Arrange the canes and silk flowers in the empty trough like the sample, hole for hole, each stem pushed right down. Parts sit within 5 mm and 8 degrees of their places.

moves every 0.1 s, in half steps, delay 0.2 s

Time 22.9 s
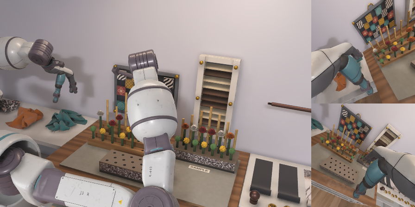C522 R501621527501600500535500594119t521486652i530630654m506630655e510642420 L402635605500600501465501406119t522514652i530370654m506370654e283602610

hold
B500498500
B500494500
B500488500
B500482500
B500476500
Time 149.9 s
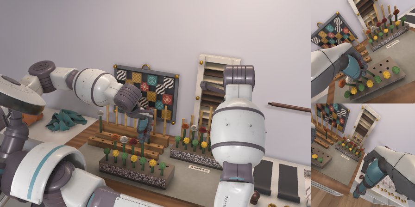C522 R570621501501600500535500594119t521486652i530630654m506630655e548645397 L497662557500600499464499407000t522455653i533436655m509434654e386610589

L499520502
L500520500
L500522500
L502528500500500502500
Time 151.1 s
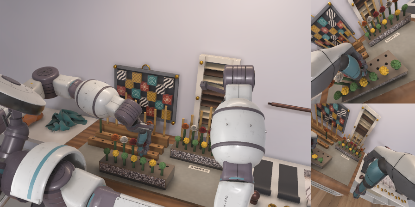C522 R570621501501600500535500594119t521486652i530630654m506630655e548645397 L497679557498600500464499407000t522455653i533436655m509434654e388617590

hold
Lt500496499i500502499m500502499
Lt501500500i500501500m500501500
Lt500501500i500499500m500499500
hold
Lt500501500i500498500m500498500
Lm500498500
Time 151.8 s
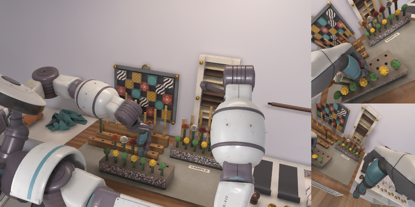C522 R570621501501600500535500594119t521486652i530630654m506630655e548645397 L497678557498600500464499407001t522456653i534435655m509434654e388617590

Lt500505500i500494500m500494500
Lt499508500i500485500m500487500
Lt499511500i499481500m500485500
Lt499512500m500487500
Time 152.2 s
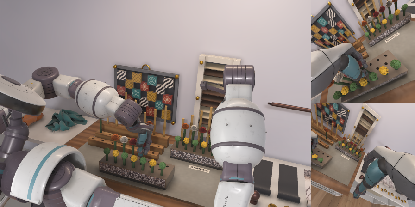C522 R570621501501600500535500594119t521486652i530630654m506630655e548645397 L497678557498600500464499407008t522459653i534431655m509429654e388617590

Lt500512500i500490500m500490500
Lt500509500i500494500m500493500
Lt500505500
Lt500501500i500498500
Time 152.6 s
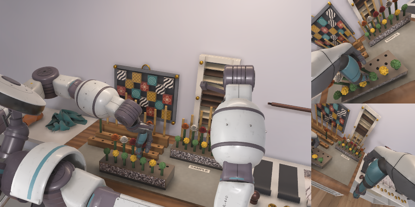C522 R570621501501600500535500594119t521486652i530630654m506630655e548645397 L497678557498600500464499407039t521473653i533413655m509413654e388617590

Lt500499500
hold
L500490500t500499500
L500472500
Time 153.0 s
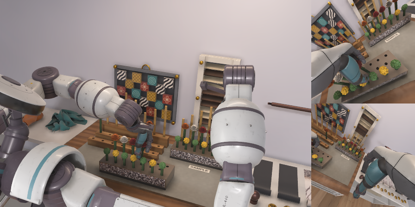C522 R570621501501600500535500594119t521486652i530630654m506630655e548645397 L497678557498600500464499407044t521475653i533410655m509410654e388617590

L500448500
L500428500
L492420510e484458494
L479426530e464462503
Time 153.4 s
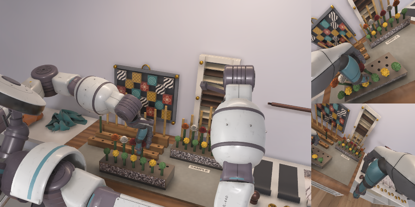C522 R570621501500600500535500594119t521486652i530630654m506630655e548645397 L497671557498600500464499407044t521475653i533410655m509410654e388615590

L460444555e444476514
L445468578500498500500e424492525
L436482590e413504530
L434488593500496500500e410508529
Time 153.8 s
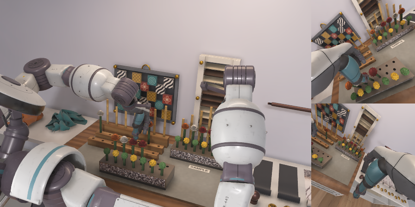C522 R570621501500600500535500594119t521486652i530630654m506630655e548645397 L491658564498600500464499407044t521475653i533410655m509410654e381608590

L434490593e407508525
L434492593500496500500e410508520
L433494593500496498500e412514518
L434494593501496498500e413518515
